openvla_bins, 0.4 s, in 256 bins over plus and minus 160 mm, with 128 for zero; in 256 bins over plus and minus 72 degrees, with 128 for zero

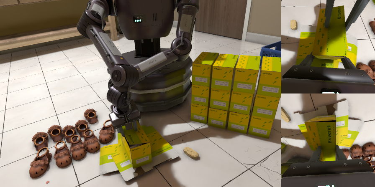R -48 155 846, 13 70 71, -91 36 -19, 46. L -56 158 944, 28 95 -14, -94 24 -26, 85. Camera 678, -9 -87 -48

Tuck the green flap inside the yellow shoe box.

126 128 128 128 128 128 105 128 128 128 128 128 128 193
